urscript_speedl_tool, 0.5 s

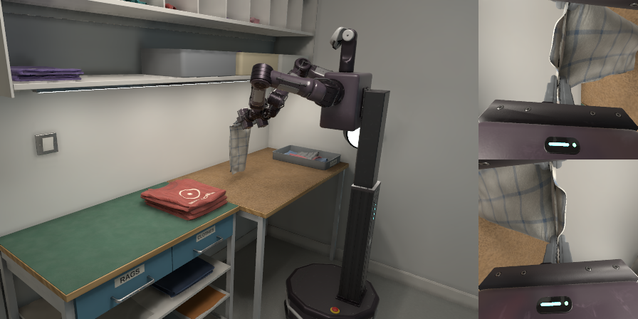R 83 375 2091, -54 50 68, -31 -87 39, 3. L -7 374 2020, -54 50 68, 31 87 -39, 4. Base. Camera 1517, 1 28 96, 100 -3 0

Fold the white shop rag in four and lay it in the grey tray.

speedl(in_tool([0.000, 0.000, 0.000, 0.00, 0.00, 0.00]), a=5) # right
rq_move(252) # right
speedl(in_tool([0.002, 0.000, 0.000, 0.00, 0.00, 0.00]), a=5) # left
rq_move(247) # left
set_base([0.000, 0.000, 0.000])
